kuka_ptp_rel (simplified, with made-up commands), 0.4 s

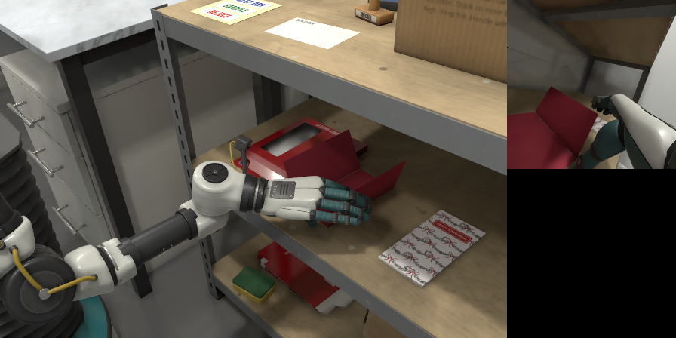R joints 27 20 88 -56 -48 103, 616 -462 49, 59 -35 -73, 30 -74 60, 96, tips 12 -14 122, 21 106 124, 4 107 125, -13 107 122, -28 104 102. Torso joints 28. Camera 118 -886 619, 49 65 -58, 75 -65 -9

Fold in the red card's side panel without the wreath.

PTP_REL {A1 4.55, A2 -3.04, A3 -1.81, A4 3.37, A5 -3.66, A6 0.11}
SET_thumb({thumb_x 4.9, thumb_y 3.9, thumb_z 2.5})
